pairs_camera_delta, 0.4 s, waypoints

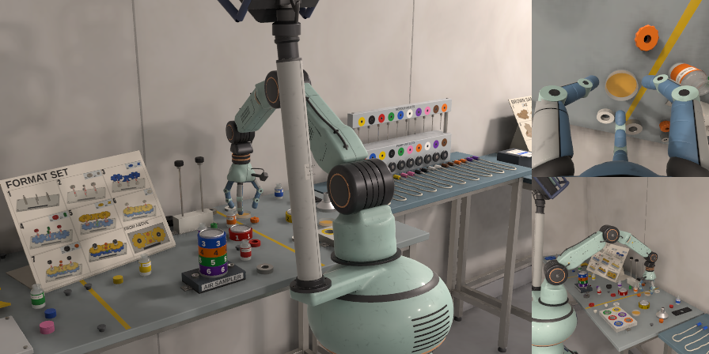R -77 96 2060, 1 96 27, -91 13 -40, 69, tips 0 -43 147, 37 21 146, -37 21 147. Base. Camera 1539, -2 -96 -27

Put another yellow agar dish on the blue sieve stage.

position x=+1 y=+17 z=+2 grip=-12 thumb thumb_x=+0 thumb_y=+6 thumb_z=-1 index index_x=-7 index_y=-4 index_z=-1 middle middle_x=+8 middle_y=-4 middle_z=-1 | base forward=+0 left=+0 turn_left=+0.0
